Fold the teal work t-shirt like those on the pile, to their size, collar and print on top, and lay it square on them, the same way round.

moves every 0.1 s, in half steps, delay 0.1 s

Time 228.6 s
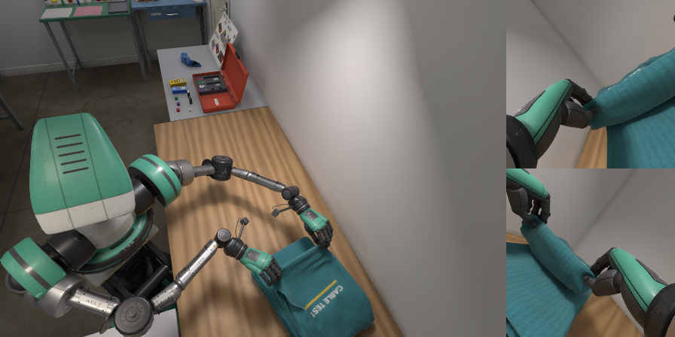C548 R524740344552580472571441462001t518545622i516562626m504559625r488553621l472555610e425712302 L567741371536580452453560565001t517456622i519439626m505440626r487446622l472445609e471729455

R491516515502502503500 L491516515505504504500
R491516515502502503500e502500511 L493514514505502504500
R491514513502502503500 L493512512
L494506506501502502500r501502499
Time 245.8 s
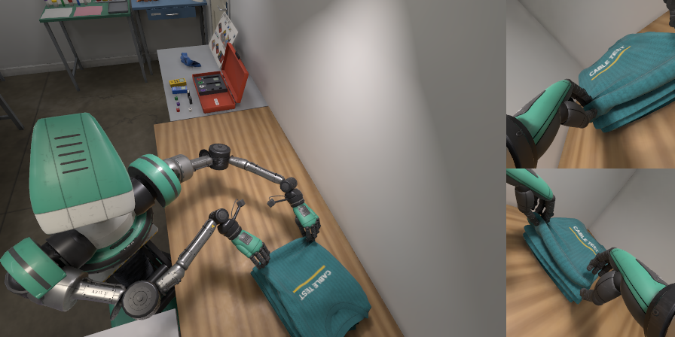C548 R511745362527595484581469451041t515519625i521575626m504575626r488576621l472578609e427712312 L558753386518594471451534580002t517457623i519439626m504441626r488447622l472445609e468720463

R489456486503496505500e502454473
R488452481503496505500m500501500e501452471
R489452476502496506500t500499500e497450469
R492452472502496506500e494444468
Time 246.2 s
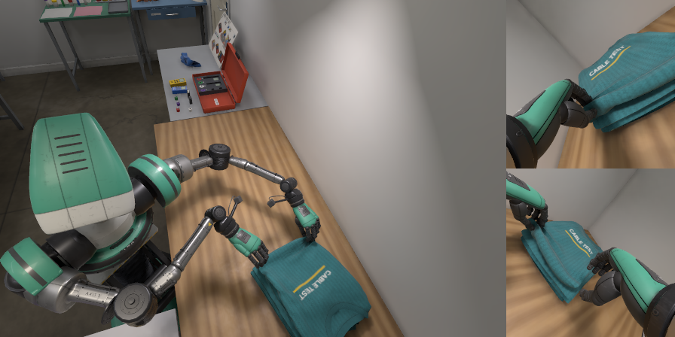C548 R508735359524596487584473453044t515517625i521576626m504577626r488577621l472579609e428702307 L558753386518594471451534580002t517457623i519439626m504441626r488447622l472445609e468720463

R493450471503496505500t500499500i500501500r500501500l500501500e491438468
R494452468504496507500e487440468
R496452467504496507500t500499500m500501500e484446472
R498452468503496505500e487462475
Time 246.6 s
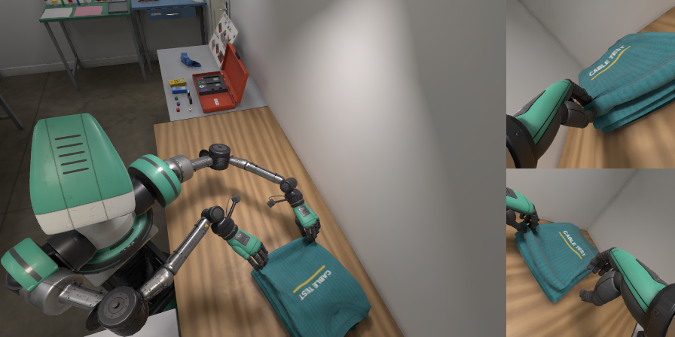C548 R507725352520597490586477455045t515517625i521577626m504577626r488578621l472580609e425690299 L559753386518594471451534580002t517457623i519439626m504441626r488447622l472445609e468720463

R500456467502498506500i500501500r500501500e485468476
R502458466502498506500e484458482
R503456465503498505500t500499500m500501500l500501500e480456480
R502460463502498503500e483468480
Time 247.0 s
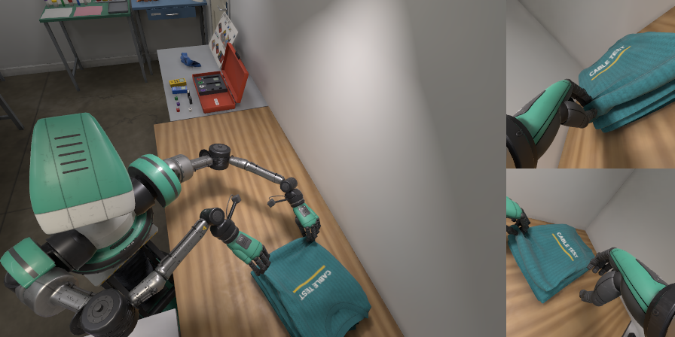C548 R507715345516598492588482456047t515516625i521578626m504578626r488579621l472580609e422681294 L559753386518594471451534580002t517457623i519439626m504441626r488447622l472445609e468720463

R503464460500498504500i500501500e484472482
R507464460503498505500
R508466461503498505500t501499500r500501500l500501500
R507466460502498503500
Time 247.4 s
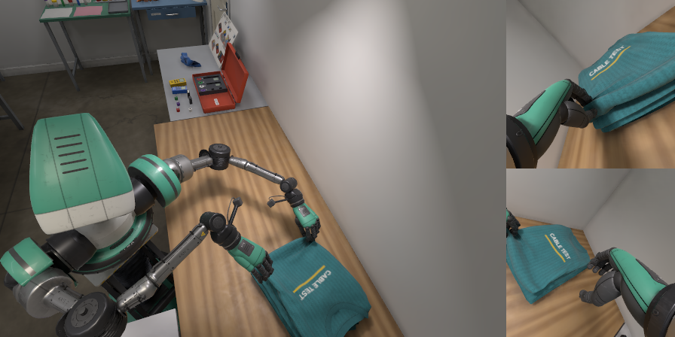C548 R508707337513599494589486457048t514515625i521579626m504579626r488579621l472581609e418675291 L558753386518594471451534580002t517457623i519439626m504441626r488447622l472445609e468720463

R508468461500498504500t500499500i500501500m500501500r500501500
R508472461t500499500
R510474463502498503500t500499500r500501500
R509478466
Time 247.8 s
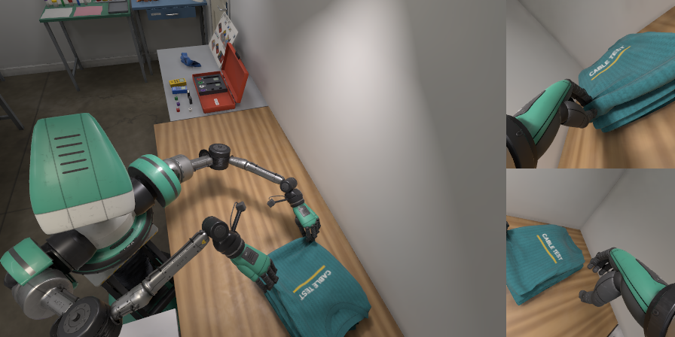C548 R509701328511599495590488458050t515514625i521579626m504579626r488580621l472582609e416673288 L558753386518594471451534580002t517457623i519439626m504441626r488447622l472445609e468720463

R510480467501500502500t500499500i500501500m500501500l500501500
R509482470501500502500
R507484477501498502500
R503492486
